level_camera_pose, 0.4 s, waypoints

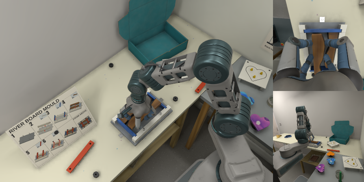R -1 977 511, -2 100 -2, 1 2 100, 55, tips 0 -37 156, 39 0 156, 0 37 156, -37 0 156. Base. Camera 1049, -1 83 56, 100 1 0
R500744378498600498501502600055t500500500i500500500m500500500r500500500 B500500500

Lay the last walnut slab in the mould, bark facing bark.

R499745378498600498501502600040t500512496i479500492m500479492r520500493
